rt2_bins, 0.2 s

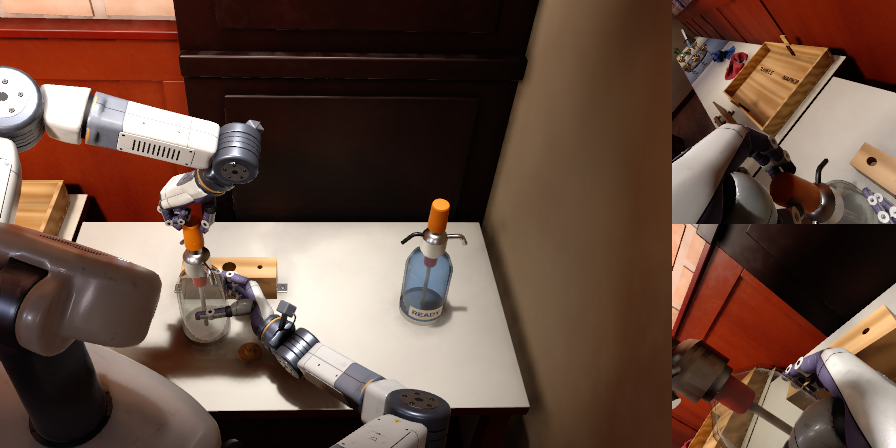R 513 187 871, -34 94 0, 94 34 0, 89, tips 15 -7 124, 21 97 127, 4 96 126, -13 96 123, -28 104 102. L 508 195 1060, 0 0 -100, 13 -99 0, 28, tips 15 -27 124, 24 -69 125, 6 -71 125, -10 -40 66, -21 -39 59. Base. Camera -170 -382 1884, 66 30 -69, 44 -90 4

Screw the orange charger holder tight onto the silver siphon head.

0 128 128 128 128 128 128 58 128 128 128 128 128 128 128 128 128 128 128 128 128 128 128 128 129 128 128 128 120 224 129 122 126 127 130 128 128 130 128 128 128 126 128 127 126 128 128 128
